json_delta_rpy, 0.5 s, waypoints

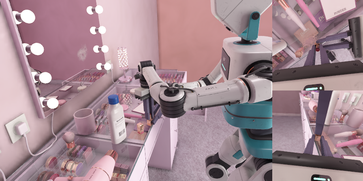R 482 48 841, 38 85 -36, 92 -40 0, 23. L 488 60 877, 0 0 -100, -56 -83 0, 16. Camera 298 912 1401, 26 -88 -40, -97 -24 -9

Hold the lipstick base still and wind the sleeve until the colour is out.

{"right": {"position": {"x": 0.1, "y": -0.1, "z": 0.0}, "rotation": {"roll": 0.0, "pitch": 0.0, "yaw": -0.1}, "grip": 0.00}, "left": {"position": {"x": 0.2, "y": 0.2, "z": 0.0}, "rotation": {"roll": -0.2, "pitch": 0.0, "yaw": 58.5}, "grip": 0.09}}
